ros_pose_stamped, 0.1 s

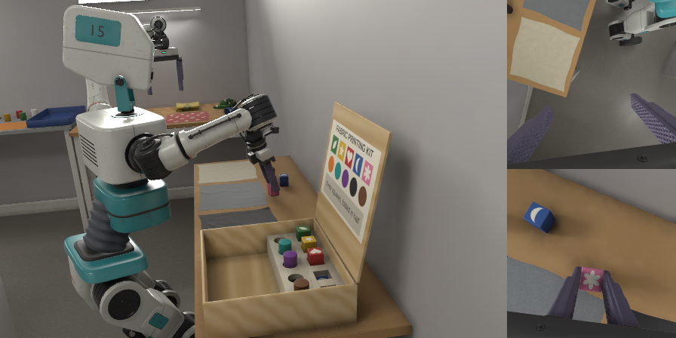R 528 -126 50, 30 -7 -95, -22 -97 0, 33. L 363 380 378, -1 0 -100, -100 0 1, 128. Base. Camera -351 -1337 642, 52 79 -33, 82 -56 -5
right_pose: {position: {x: 0.5284, y: -0.1256, z: 0.0498}, orientation: {x: 0.982, y: -0.111, z: 0.154, w: 0.018}}
right_gripper: {position: 0.0333}
left_pose: {position: {x: 0.3627, y: 0.3803, z: 0.3781}, orientation: {x: 0.708, y: -0.706, z: -0.001, w: 0.004}}
left_gripper: {position: 0.1280}
base: {forward: 0.0000, left: 0.0000, turn_left: 0.000}

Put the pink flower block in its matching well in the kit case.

right_pose: {position: {x: 0.5245, y: -0.1331, z: 0.0776}, orientation: {x: 0.981, y: -0.113, z: 0.155, w: 0.018}}
right_gripper: {position: 0.0275}
left_pose: {position: {x: 0.3627, y: 0.3801, z: 0.3782}, orientation: {x: 0.708, y: -0.706, z: -0.001, w: 0.004}}
